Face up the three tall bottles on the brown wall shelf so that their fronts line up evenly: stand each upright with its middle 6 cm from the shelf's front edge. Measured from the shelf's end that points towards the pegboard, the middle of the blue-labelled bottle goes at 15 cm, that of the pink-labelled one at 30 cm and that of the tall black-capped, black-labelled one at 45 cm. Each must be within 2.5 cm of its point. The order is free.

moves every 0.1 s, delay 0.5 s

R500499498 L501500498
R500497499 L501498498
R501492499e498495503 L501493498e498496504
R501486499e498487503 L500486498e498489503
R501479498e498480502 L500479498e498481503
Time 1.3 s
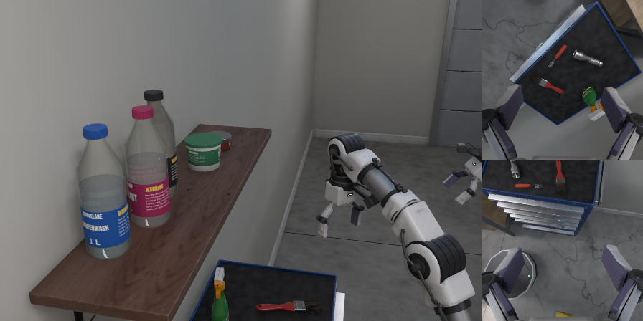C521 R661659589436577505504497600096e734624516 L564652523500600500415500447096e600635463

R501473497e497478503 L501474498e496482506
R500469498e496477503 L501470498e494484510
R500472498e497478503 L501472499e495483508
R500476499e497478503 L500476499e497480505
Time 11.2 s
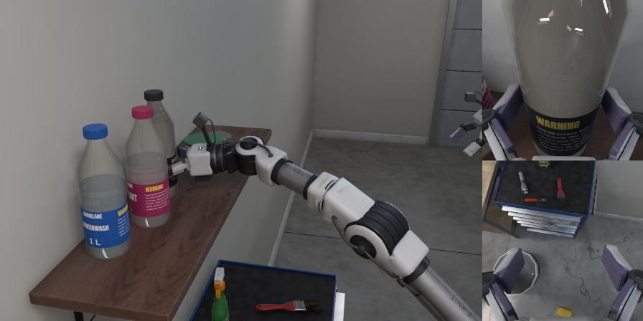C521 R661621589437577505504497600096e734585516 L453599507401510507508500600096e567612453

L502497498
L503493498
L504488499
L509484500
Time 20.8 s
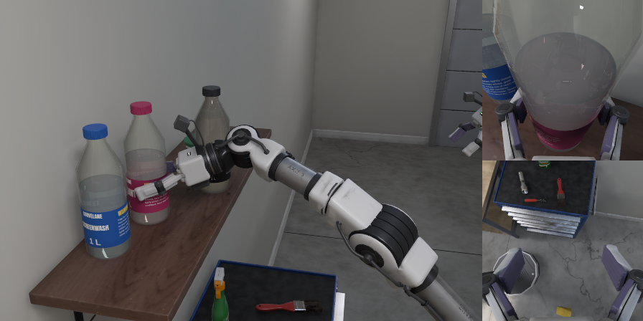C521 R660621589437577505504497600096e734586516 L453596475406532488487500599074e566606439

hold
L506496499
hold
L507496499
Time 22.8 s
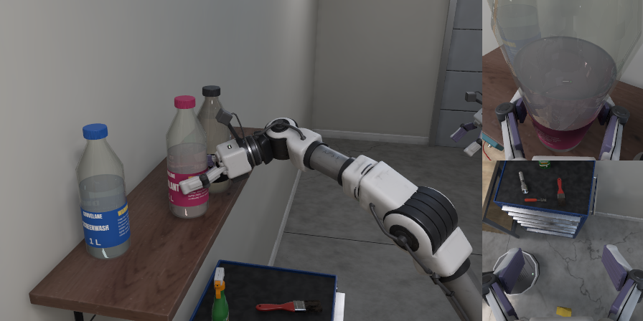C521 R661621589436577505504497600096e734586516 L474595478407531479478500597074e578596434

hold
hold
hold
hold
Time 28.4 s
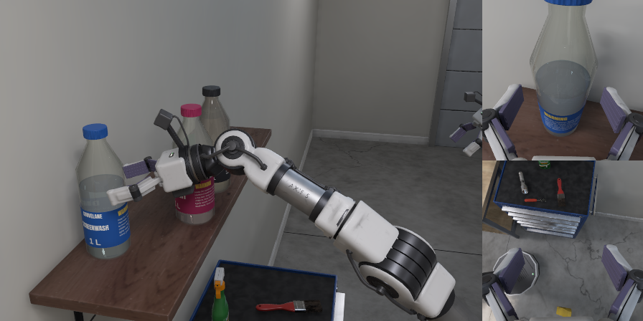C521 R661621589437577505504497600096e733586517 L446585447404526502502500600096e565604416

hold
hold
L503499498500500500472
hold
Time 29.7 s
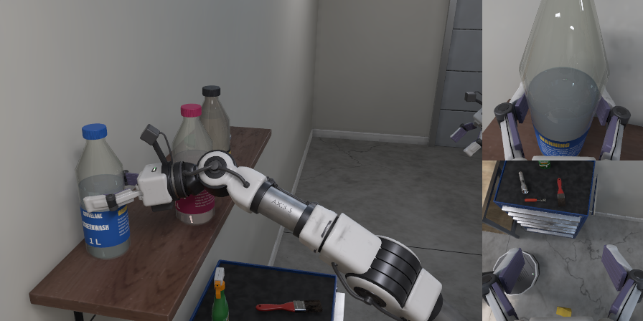C521 R661621589436577505504497600096e734586517 L439589447402517502502500600075e560609418

hold
L504497499
hold
hold
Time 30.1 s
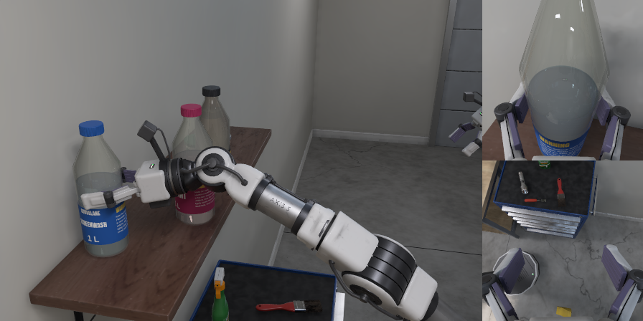C521 R660621589437577505504497600096e734586517 L439586447402518502502500600075e560609420

hold
hold
hold
hold
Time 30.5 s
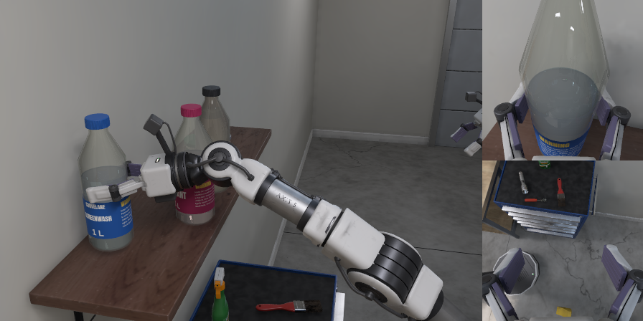C521 R661621588436577505504497600096e734586517 L441584447402518502502499600075e561609419

hold
hold
hold
L504499500
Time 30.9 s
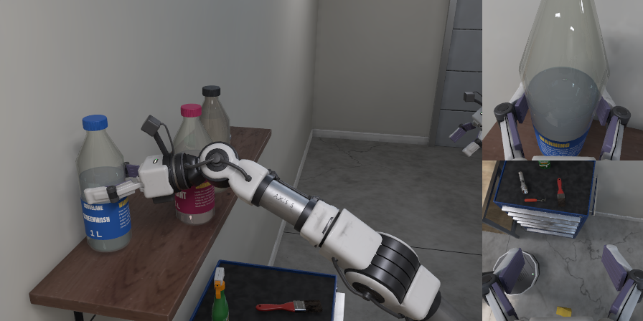C521 R660621589437577505504497600096e734586517 L440584447402518502502500600075e561608419

hold
hold
L505497499
hold
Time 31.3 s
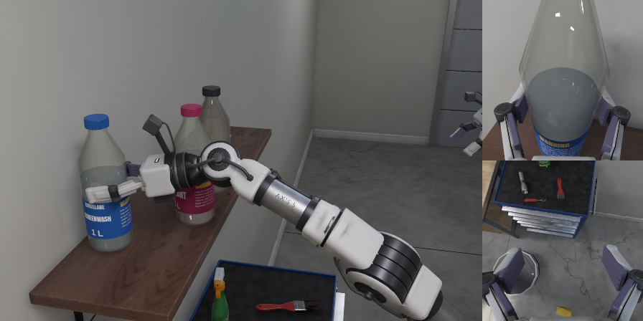C521 R661621589437577505504497600096e734586517 L440584447402518502502500600075e561609419

hold
L506498499500499500500
L509498498500497500500
L516498496500493500500
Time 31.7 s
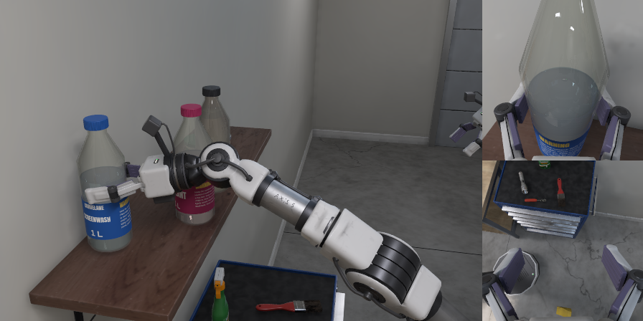C521 R661621589437577505504497600096e734586517 L440584447402517502502500600075e561608419

L523498494500488500500
L532497492500484500500
L539497491500480500500
L542496490500479500500
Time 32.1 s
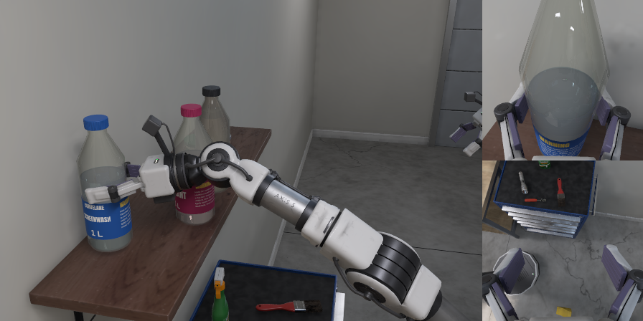C521 R661621589437577505504497600096e734586517 L440585447402518502501500600075e561608419

L542497490500479500500
L538499491500481500500
L532502493501484500500
L523505494501488500500
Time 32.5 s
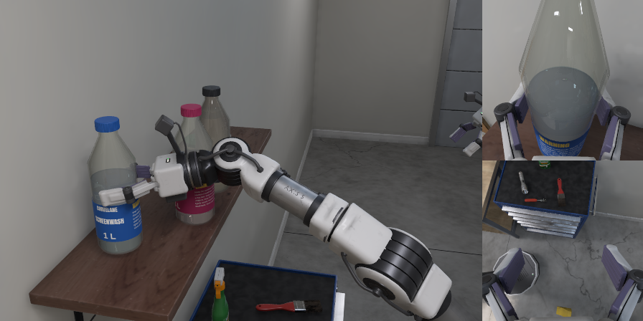C521 R661621589437577505504497600096e734586517 L447585445402518488488500599075e565604416

L515507496500493500500
L509509497
L505508499
L504505499
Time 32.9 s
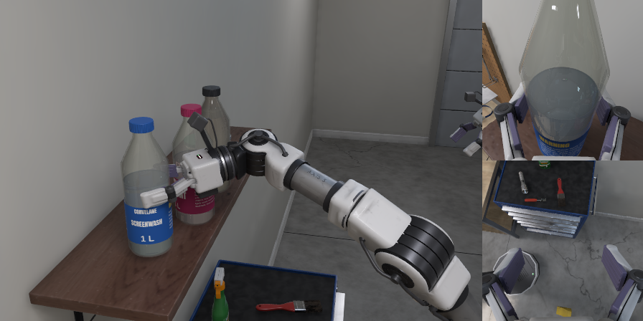C521 R661621589437577505504497600096e734586517 L461584442409517463463500593075e571599416

hold
L503502499501499499500
hold
hold
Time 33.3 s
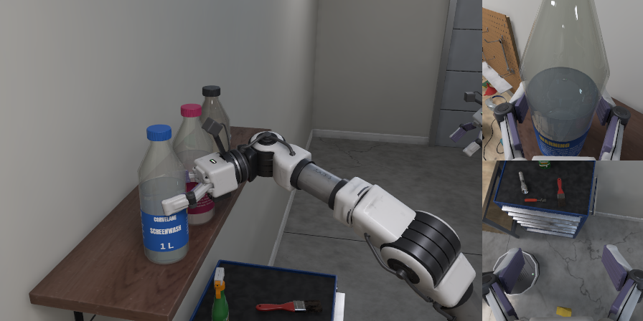C521 R661621589437577505504497600096e734586517 L467588441413517453453500588075e573598416

L502498499500500500500
hold
hold
hold
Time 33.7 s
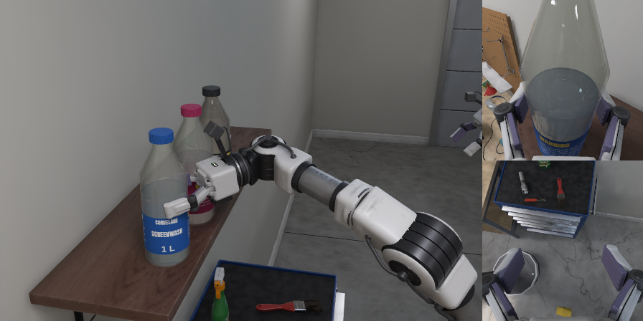C521 R661621589436577505504497600096e734586517 L468588441413517453453500588075e573598415

L503497499500500500500
hold
hold
hold
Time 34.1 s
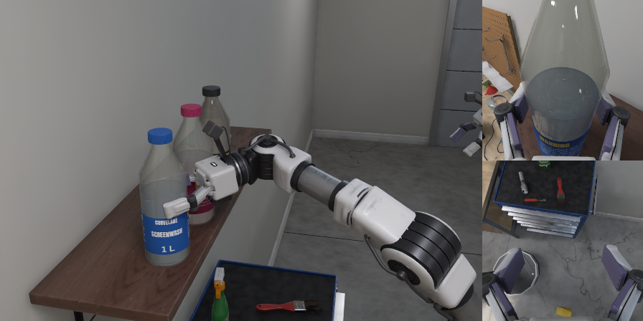C521 R661621589437577505504497600096e733586517 L467589441413517453452500588075e573598416

L504498499500500501521
hold
hold
hold
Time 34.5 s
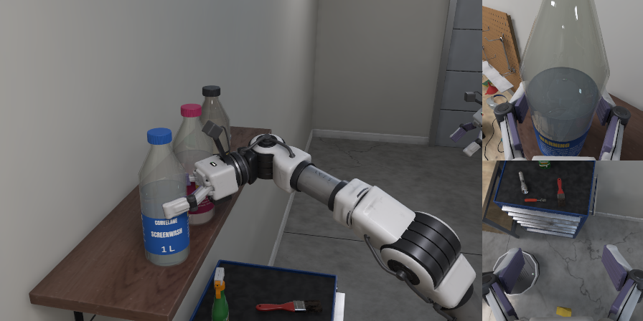C521 R661621589437577505504497600096e734586517 L467589441414518453452500588075e573598416

hold
L504500502501500498500
L509498505503500495500
L518492509505500492500
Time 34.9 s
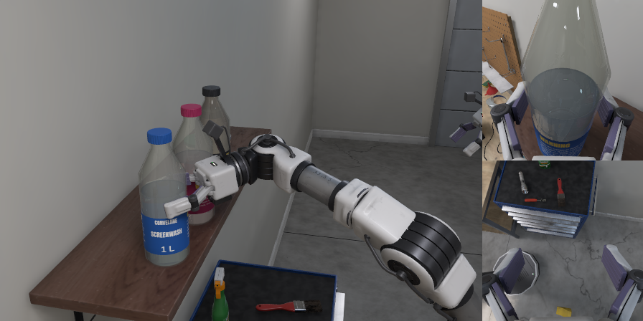C521 R661621589437577505504497600096e734586517 L468588441413517453452500588088e573598415

L526486513506500490500
L533483512507500489500
L537482509508500488500
L540486504509499487500
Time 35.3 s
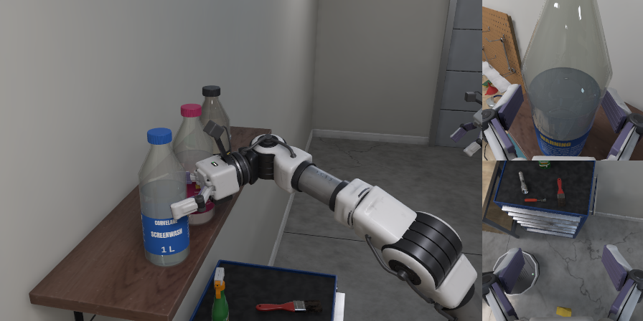C521 R661621589437577505504497600096e733586517 L468588441414518453452500588096e573598416

L544491502511498486500
L545500504511496485500
L544508509511493484500
L541514514510491484500
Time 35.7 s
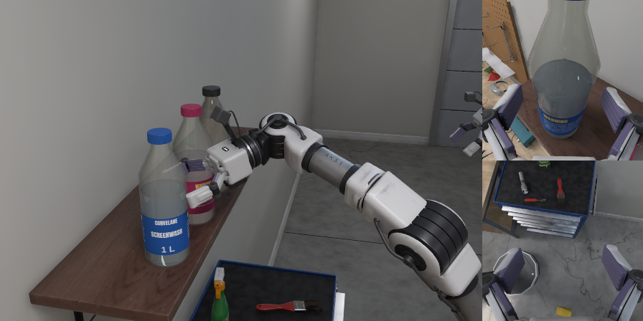C521 R661621589437577505504497600096e734586517 L476585445417531455452500588096e578594421

L538518517509490485500
L533518516508491486500
L528516513506492488500
L522512508505494491500
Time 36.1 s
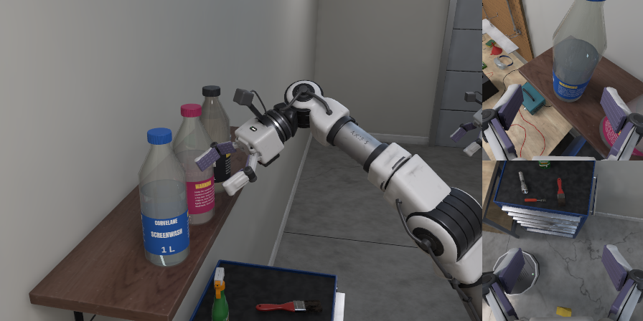C521 R661621589437577505504497600096e733586517 L491581447425551458450497586096e585590423

L515508504503495494500
L509504501502497496500
hold
L502501500
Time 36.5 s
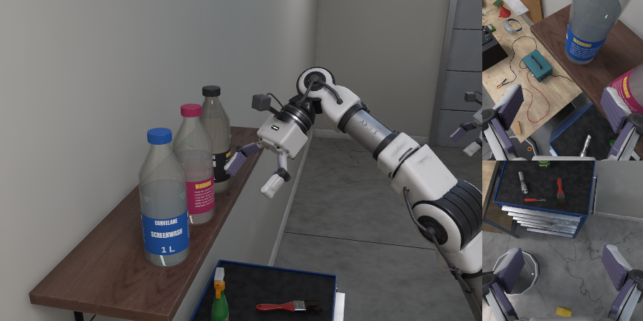C521 R661621589437577505504497600096e733586517 L505587453441569458440497580096e588590429

hold
hold
hold
hold
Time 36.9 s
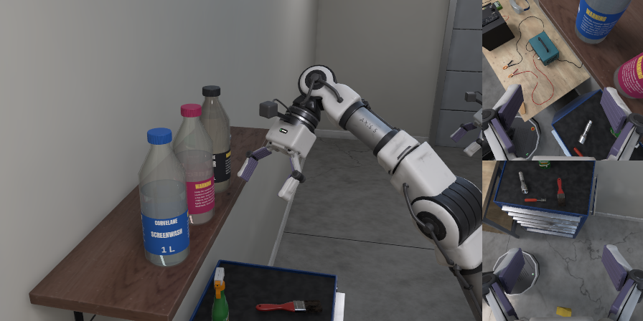C521 R661621589436577505504497600096e734586516 L512591456450576458435499576096e588590432

hold
hold
hold
hold
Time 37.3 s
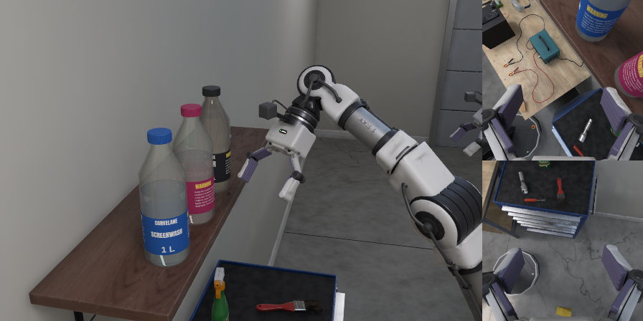C521 R661621589436577505504497600096e733586517 L512591456451576458435500576096e588590432

hold
hold
hold
hold
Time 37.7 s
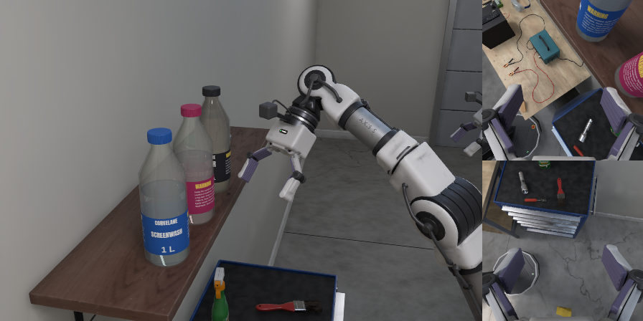C521 R661621589436577505504497600096e734586517 L512591456451576458435500576096e588590432

hold
hold
hold
hold
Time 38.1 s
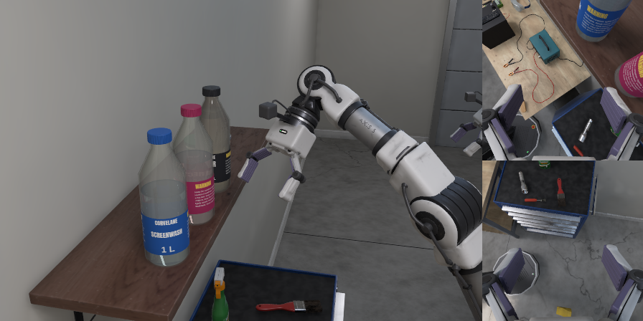C521 R661621589436577505504497600096e733586517 L512591456451576458435500576096e588590432

done
